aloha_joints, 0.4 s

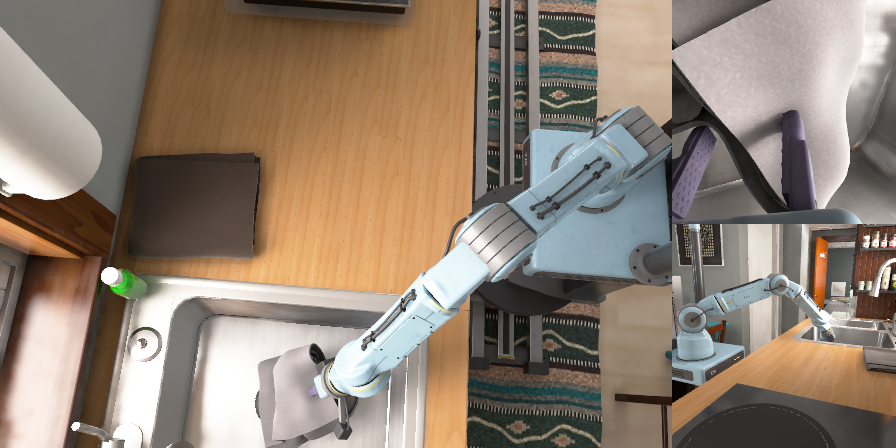R joints -41 64 6 68 -40 25 129, 612 497 846, 44 25 -86, 79 35 50, 53. Torso joints 540. Base. Camera 569 486 2057, 3 -27 -96, -100 -9 0
[-0.713, 1.113, 0.105, 1.186, -0.690, 0.437, 2.251, 0.74, 0.540, 0.000, 0.000, 0.000]

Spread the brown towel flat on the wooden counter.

[-0.705, 1.006, 0.118, 1.258, -0.674, 0.479, 2.213, 0.76, 0.540, 0.000, 0.000, 0.000]
